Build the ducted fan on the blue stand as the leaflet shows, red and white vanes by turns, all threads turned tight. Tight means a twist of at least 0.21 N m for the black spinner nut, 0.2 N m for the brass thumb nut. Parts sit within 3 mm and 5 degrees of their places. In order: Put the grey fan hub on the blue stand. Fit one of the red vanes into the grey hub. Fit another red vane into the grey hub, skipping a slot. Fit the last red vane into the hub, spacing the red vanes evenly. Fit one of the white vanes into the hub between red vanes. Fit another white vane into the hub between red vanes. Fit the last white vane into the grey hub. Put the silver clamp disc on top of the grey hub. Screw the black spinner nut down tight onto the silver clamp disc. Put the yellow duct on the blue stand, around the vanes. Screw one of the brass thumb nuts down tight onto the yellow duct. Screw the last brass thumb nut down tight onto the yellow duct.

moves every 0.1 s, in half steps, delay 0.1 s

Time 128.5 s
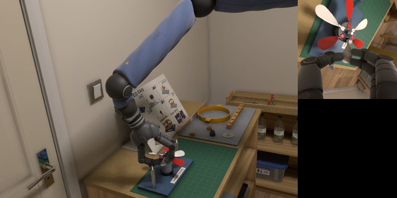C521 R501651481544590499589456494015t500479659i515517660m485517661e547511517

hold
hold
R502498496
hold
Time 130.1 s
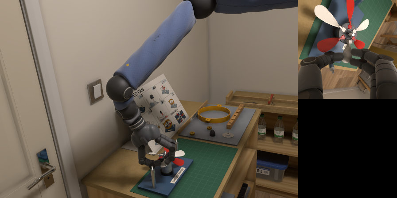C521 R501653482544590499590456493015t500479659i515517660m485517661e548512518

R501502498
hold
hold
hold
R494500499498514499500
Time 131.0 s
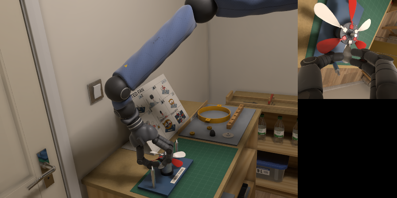C521 R498655483544589488586454478015t500479659i515517660m485517661e550519522

Rt500499499i500502500m500502499
R500496496t500493501i500509500m500509499
Rt500492501i500510500m500510500
R501496498t500494500
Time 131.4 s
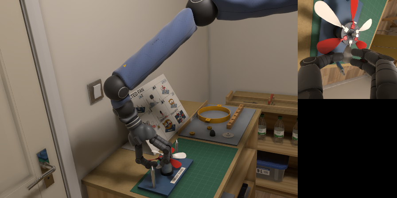C521 R497656483544588484584453473024t500476659i515522660m485522660e550520522

Ri500503500m500503500
hold
hold
hold
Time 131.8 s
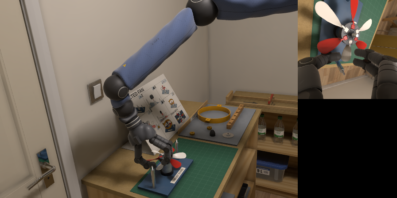C521 R497655483544588484584453473033t500472659i515527660m485527660e550520523

R498482499
R496464500501500503500t500497500i500503500m500504500
R504436502502502513500t500492502i500508502m500509502
R515414506504504522500e547430592
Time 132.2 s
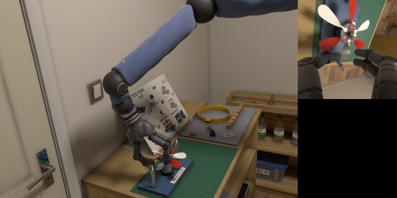C521 R497649483541590485586457472039t500468659i515530660m485530660e553514528

R531426518504506531500t500495501e569422615
R545460530506506537500m500502500e581444617
R554484539506508537500i500501500
R554490539506508537500
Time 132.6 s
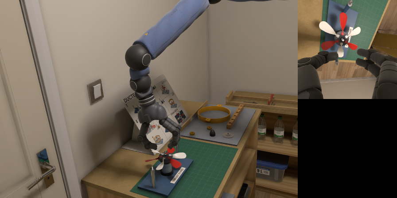C521 R504639490516598489592481467049t500464660i515535662m485535662e570501553

R558496544509510543500
R565504549511510548500
R571510555512510551500e623516602
R578514563516512551500e620526589
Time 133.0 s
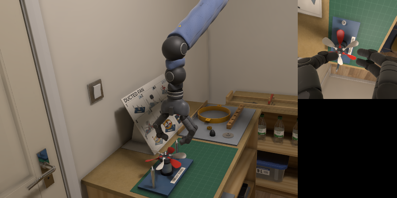C521 R516640501482598496590515460049t500463660i515535662m485535662e593501575

R586518569519516550500e627538582
R592518575516518540500e627544577
R594516583514518525500e622534564
R593518586511518513500e613524552
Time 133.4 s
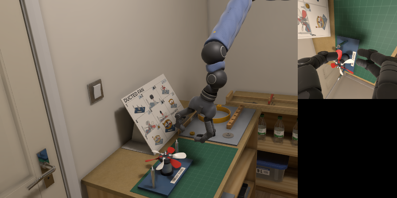C521 R535643518455589512576545453049t500463660i515535662m485535662e619507590

R594520585511520506500
R592518584505520491500e613534538
R589514585497518476500e613532534
R588516591487518464500e597504526
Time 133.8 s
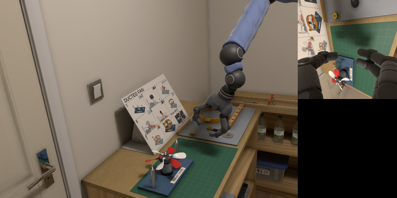C521 R554647536462590520572542444049t500463660i515535662m485535662e642513598

R586518590479518458500e575482516
R584516591474518455500
R585522589473518457500
R575536577476516467500
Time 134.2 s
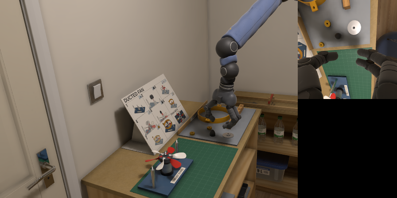C521 R573652556492600506571510431049t500463660i515535662m485535662e658511601

R562560559482512477500e521518502
R538562535491506486500e504528500
R511546513e501542498
R503526499e507536499
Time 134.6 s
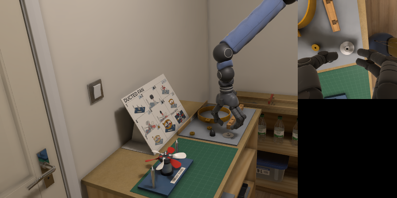C521 R582664564503600497568496427049t500463660i515535662m485535662e662516601

Re504516500
hold
hold
hold
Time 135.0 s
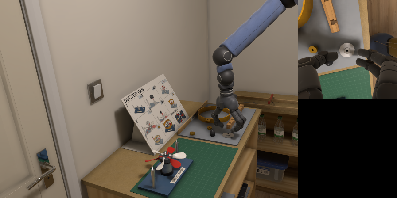C521 R582666564503600498568496427049t500463660i515535662m485535662e662518601

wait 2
R499496497
hold
R500496496
hold
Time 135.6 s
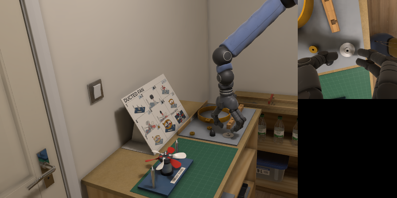C521 R582666564503600498568496427049t500463660i515535662m485535662e662518601

hold
hold
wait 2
R502508501
R503520504
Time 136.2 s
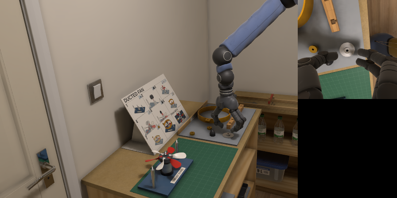C521 R582666564503600498568496427049t500463660i515535662m485535662e662518601

R504532502
R503536499
R501528498
R501516498
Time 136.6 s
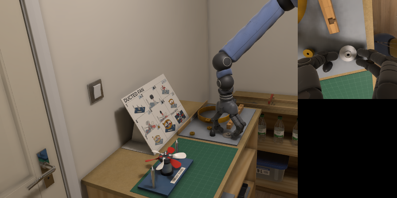C521 R582674565503600497568496427049t500463660i515535662m485535662e659522600

R502506496
hold
R502498496
hold
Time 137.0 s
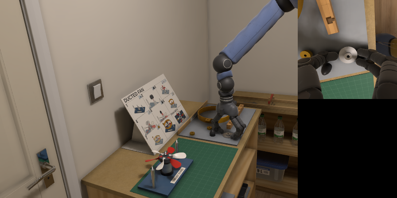C521 R583675565503600498568496427049t500463660i515535662m485535662e659523600

Rt500504499i500496498m500496498
Rt500505499i500490498m500495498
Ri500496499
Rm500495500
Rt500504499i500498499m500499500
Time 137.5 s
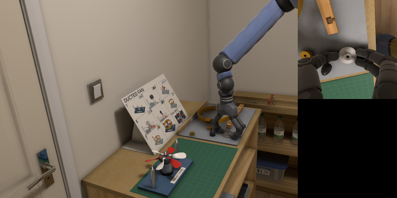C521 R583675565503600498568496427043t500466659i515531661m485532660e659523600

Rt500506498i500497498m500497499
Rt500508497i500495498m500496498
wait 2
R501492498
R501486498
R502480496
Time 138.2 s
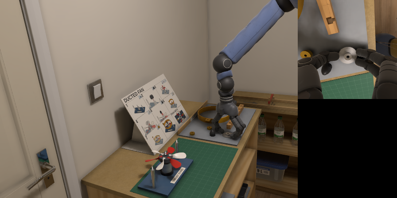C521 R582674565503600498568496427043t500467659i515532661m485533660e660522600

R502474496
R501466498
R501464498e510482503
R500474496
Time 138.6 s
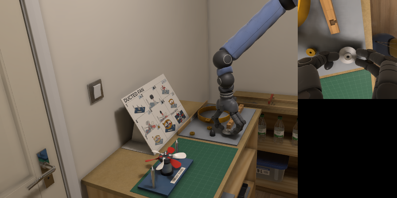C521 R583668565503600498568496427043t500467659i515532661m485533660e662519601

hold
hold
hold
hold
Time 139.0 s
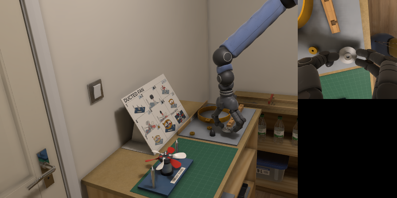C521 R582667565503600498568496427043t500467659i515532661m485533660e662519601

hold
R504496497
hold
hold
hold
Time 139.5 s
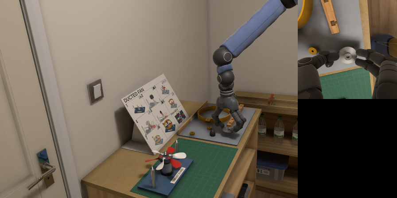C521 R583667565503600498568496427043t500467659i515532661m485533660e662519601

R501480498
R499458497
R494424490
R482400479
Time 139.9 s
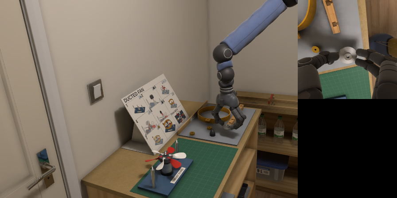C521 R582659564503600498568496427043t500467659i515532661m485533660e665516601

R456402459
R428422435e425466493
R407452418e387478484
R399474412e375492476
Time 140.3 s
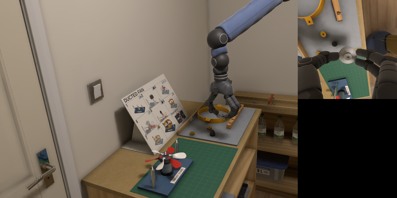C521 R569643553502600498568497427043t500467659i515532661m485533660e651509600

R401488408e375500471
R401488408e378500466
R401486408e380502458
R400486410e383504453
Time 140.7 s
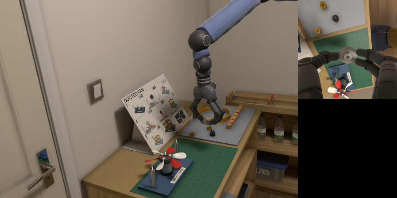C521 R550641536503600498568496427043t500467659i515532661m485533660e630509594

R401488408499500502500e389504449
R401488408e393502442
R400488410
R400486410
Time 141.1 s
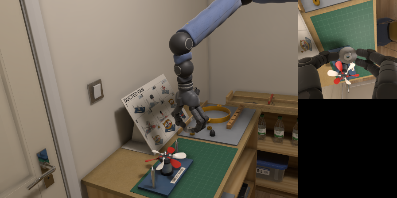C521 R525639515503600497568496427043t500467659i515532661m485533660e599509579

R400488410
R402492411e403508422
R411510415e411512420
R422524425e423528426
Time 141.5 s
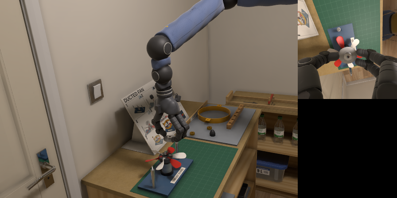C521 R504638497504600497568495427043t500467659i515532661m485533660e578510562

R453536455e457534453
R483534485
R501520498
hold
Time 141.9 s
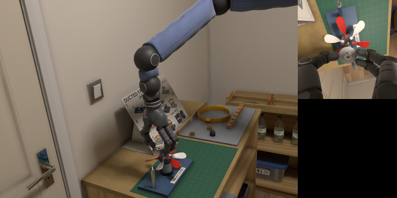C521 R498645491504600497568495427043t500467659i515532661m485533660e572515556

hold
hold
hold
hold
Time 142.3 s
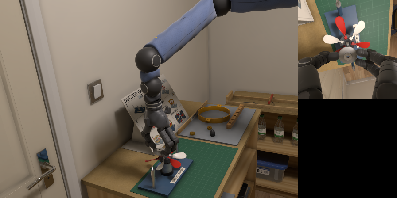C521 R498645491503600497568496427043t500467659i515532661m485533660e572515556

hold
R503498499
hold
hold
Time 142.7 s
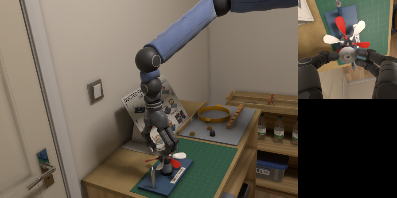C521 R498645492503600497568496427043t500467659i515532661m485533660e573515556

hold
R513498509
R526500520
R527506525
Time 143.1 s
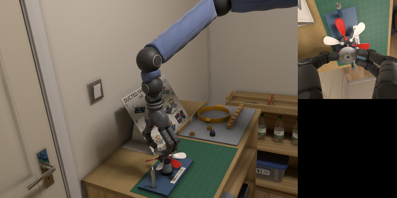C521 R500646494503600497568496427043t500467659i515532661m485533660e575515558

R523512521
R513512509
R504506500
R501502498
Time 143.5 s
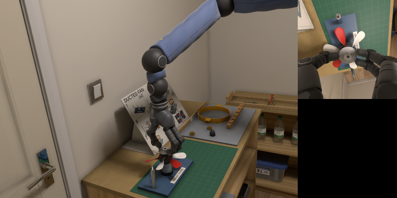C521 R503648497503600497568496427043t500467659i515532661m485533660e577517561

R501502498
R501502498
R501502498
hold
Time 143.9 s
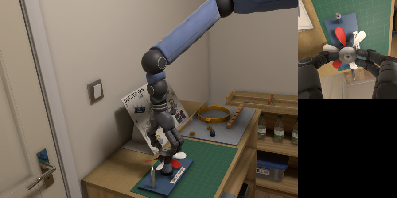C521 R503649497503600497568496427043t500467659i515532661m485533660e577517561

hold
hold
R502506496
R502514496
R501516498
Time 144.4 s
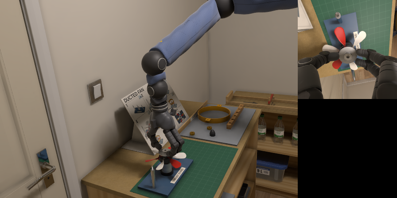C521 R503651497503600497568496427043t500467659i515532661m485533660e577518561

R501512498
R502510496
R502508496502504501500
R501504498502516501500
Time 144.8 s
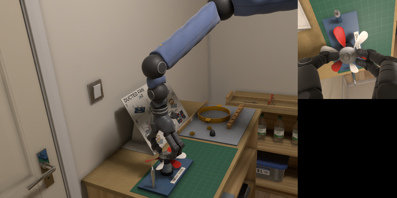C521 R503654497503600497567496426043t500467659i515532661m485533660e577521560

R502500496500528500500
R502500496500522500500
R501500498
hold
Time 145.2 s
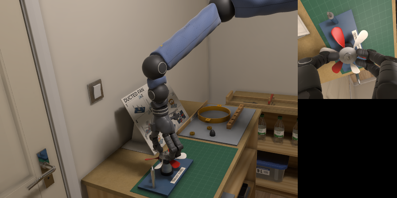C521 R503654497502600497557496418043t500467659i515532661m485533660e578522560

hold
R501496498t500505498i500496498m500495498
R501494498t500502500i500499500m500498500
Rt500499500i500501500m500501500
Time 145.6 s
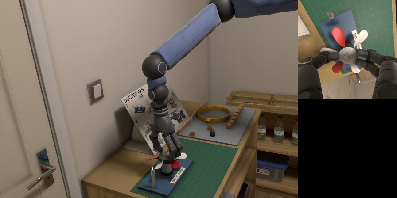C521 R503654497502600497557496418043t500467659i515532661m485533660e578522561

R501494498t500498500i500502500m500502501
Rt500496501i500504501m500504504
Rt500495503i500505504
Rt500497502i500504503m500502502
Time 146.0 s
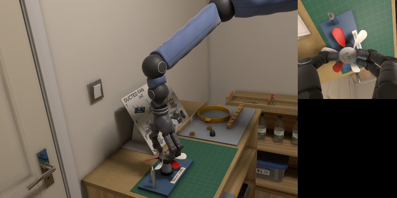C521 R503653497502600497557496418050t500464660i515536662m485537664e578522561

hold
hold
R501482498e496490498
R503462499t500504498i500495496m500496496e505474507
R513434509503492511500t500506497i500489496m500489496
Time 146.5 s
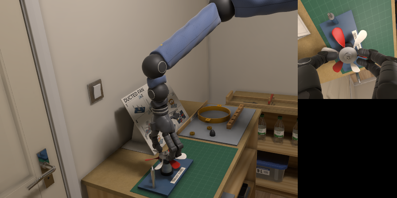C521 R503652497502600497557496418052t500463661i515537664m485537664e578521561

R530422525507480522500t500504498i500494497
R551438549514464534500t500501499i500497499m500497499
R569472567522454541500i500497500m500498500e604460586
R576500575532450543500e607472576
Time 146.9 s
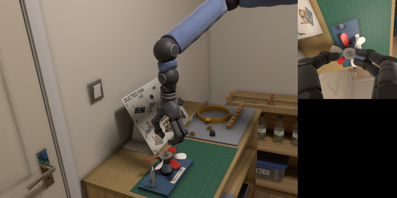C521 R508639503487599502567510427039t500467659i515530660m485528660e589511572

R574510574539452543500t500502500i500500499m500499500e609500572
R572518569543456538500t500504499i500499499m500498499e610526566
R566516564544462528500t500501500i500499500m500499500e593528551
R558516557542468519500t500502499i500498500m500498499e581522535
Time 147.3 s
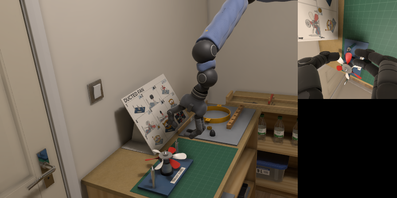C521 R525641522453586520579551466035t500470658i515528659m485527660e616510588

R555516558540470510500t500503499i500497499m500497499e582522538
R564516572534464482500t500502500i500500501m500501500e595524538
R574516588526458450500i500499500m500499500e592516532
R578514597513452432500i500501501m500501501e593516528
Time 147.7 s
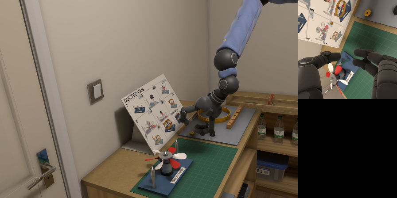C521 R536644534447580529583556497031t500472658i515526659m485525659e628513593

R577516599500448426500e570500521
R575520598489446429500
R569522592481444436500m500501500
R560542576480450451500
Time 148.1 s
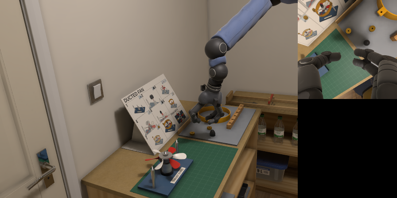C521 R555649557486598515592508539032t500472658i515526660m485526660e645512598

R547560556484460467500
R529558531491476482500e480518494
R511542510
R501520498
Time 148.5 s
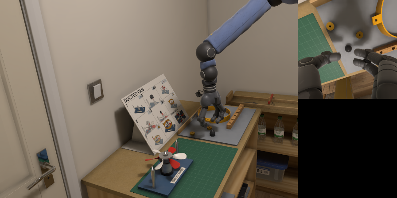C521 R564661568504600504580495560032t500472658i515526660m485527660e643515598

R502506496500500500500
R502496496
hold
hold
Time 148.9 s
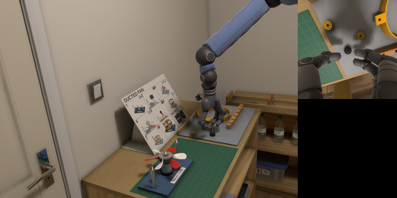C521 R564663568504600503579495561032t500472658i515526660m485527660e643516598

hold
hold
hold
R501510498
R503526499
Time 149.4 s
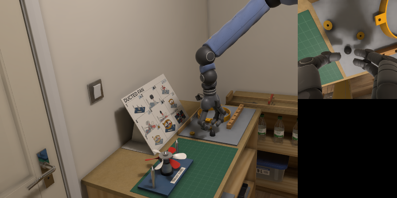C521 R563664568504600503579495560032t500472658i515526660m485527660e643516598

R503540499
R500544500
R499536497
R501520498
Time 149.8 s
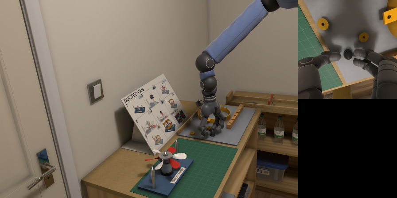C521 R564673568505600503579494560032t500472658i515526660m485527660e641520597

R501506498
hold
R502496496
hold
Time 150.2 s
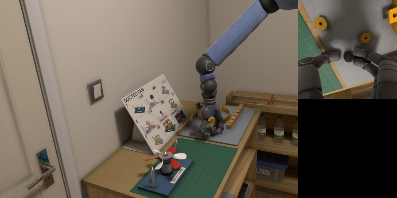C521 R564675568504600503579495560032t500472658i515526660m485527660e640522596

Rt500504500i500496500m500496500
Rt500512500i500488500m500488500
Rt500502499i500499499m500499499
Rt500500501i500498500m500498500
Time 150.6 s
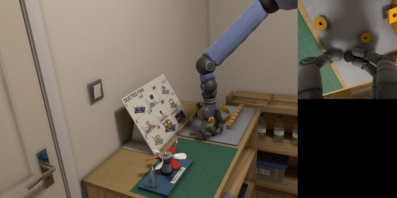C521 R564675568504600503579495560020t500478658i515520660m485521660e640522596

Rt500498499i500498499m500498499
Rt500503499i500494499m500494499
Rt500506497i500493498m500493498
Rt500506497
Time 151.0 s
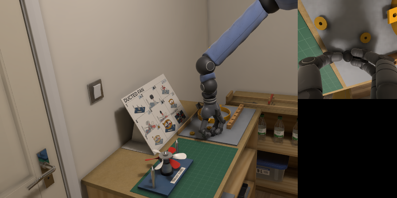C521 R564675568504600503579495560018t500477658i515518660m485518659e640522596

Rt500507497i500494498m500495498
Rm500494498
hold
hold
R501492498
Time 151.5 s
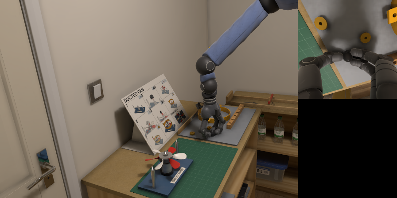C521 R564674568504600503579495560017t500478658i515518660m485518660e640522596

R501486498
R500480496
R500474496
R501466498
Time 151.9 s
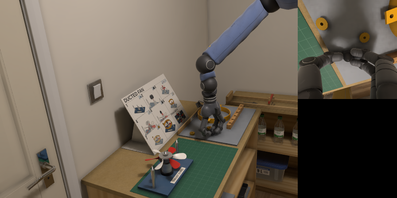C521 R564673568504600503579495560017t500478658i515518660m485518660e641521597

R501462498
R500474496
R502490496
hold
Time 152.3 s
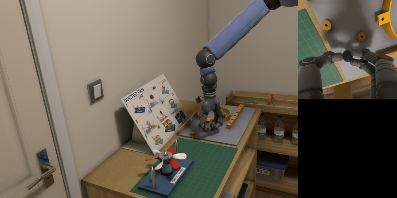C521 R563666568504600503580495560017t500478658i515518660m485518660e643518597

hold
R501482498e496488500
R499460497500498500500e505478503
R496428491500488500500e513468505
